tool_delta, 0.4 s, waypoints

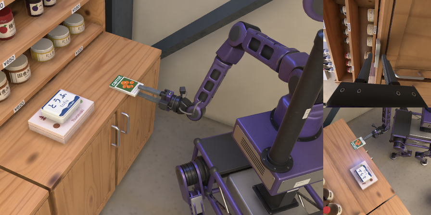R 5 1090 1239, -91 1 42, 1 100 0, 28. Camera 1097, 6 69 72, 100 -8 0

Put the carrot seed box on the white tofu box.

R499500512502500500500
